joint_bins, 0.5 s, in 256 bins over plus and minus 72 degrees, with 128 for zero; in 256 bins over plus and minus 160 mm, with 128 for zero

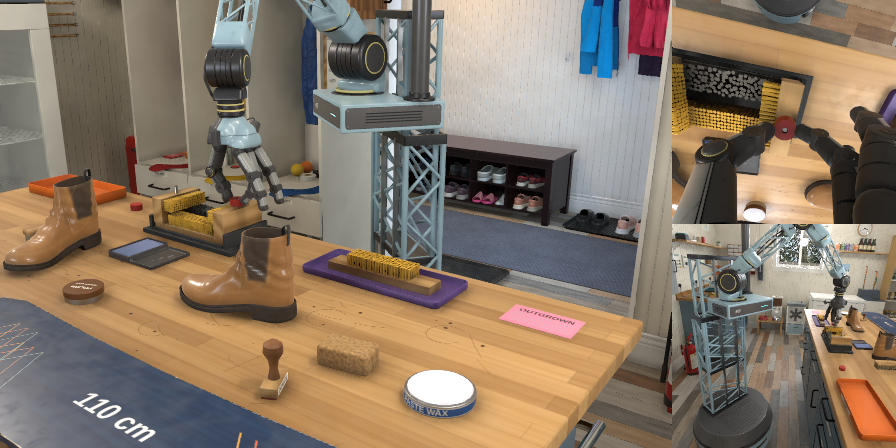R joints -33 43 23 100 -23 42 -68, 497 524 123, -1 0 -100, -72 69 1, 25, tips 0 -24 175, 30 95 176, 0 24 178, -30 95 176. Torso joints 635. Base. Camera 648 2029 530, -23 -92 -31, -97 25 -1

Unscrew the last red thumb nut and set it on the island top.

144 135 151 127 106 135 51 18 128 128 128 128 128 128 128 128 128 128 128 128 128 128 128 128
